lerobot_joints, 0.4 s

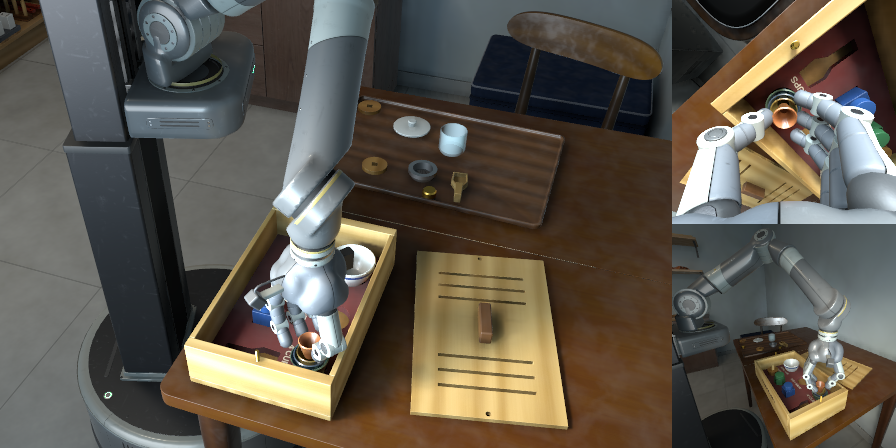R joints 25 52 -51 102 31 63 121, 307 -483 88, -3 3 -100, -56 83 4, 29, tips 0 -26 176, 30 21 177, 0 26 179, -30 21 177. Torso joints 731. Base. Camera 357 -1231 936, -1 77 -64, 100 2 1
{"j1.pos": 25.1, "j2.pos": 52.1, "j3.pos": -51.1, "j4.pos": 101.8, "j5.pos": 31.5, "j6.pos": 62.8, "j7.pos": 121.3, "grip.pos": 19, "thumb_x.pos": 0.0, "thumb_y.pos": -26.3, "thumb_z.pos": 176.0, "index_x.pos": 30.3, "index_y.pos": 21.2, "index_z.pos": 177.4, "middle_x.pos": 0.0, "middle_y.pos": 26.1, "middle_z.pos": 178.8, "ring_x.pos": -30.3, "ring_y.pos": 21.3, "ring_z.pos": 177.1, "t1.pos": 731.4, "forward.pos": 0.0, "left.pos": 0.0, "turn_left.pos": 0.0}

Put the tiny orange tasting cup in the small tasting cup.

{"j1.pos": 25.7, "j2.pos": 53.3, "j3.pos": -50.1, "j4.pos": 101.8, "j5.pos": 33.2, "j6.pos": 61.4, "j7.pos": 120.9, "grip.pos": 9, "thumb_x.pos": 0.0, "thumb_y.pos": -19.9, "thumb_z.pos": 173.9, "index_x.pos": 30.3, "index_y.pos": 19.9, "index_z.pos": 177.5, "middle_x.pos": 0.0, "middle_y.pos": 17.8, "middle_z.pos": 176.4, "ring_x.pos": -30.3, "ring_y.pos": 20.0, "ring_z.pos": 177.1, "t1.pos": 731.4, "forward.pos": -0.1, "left.pos": 0.0, "turn_left.pos": 0.0}
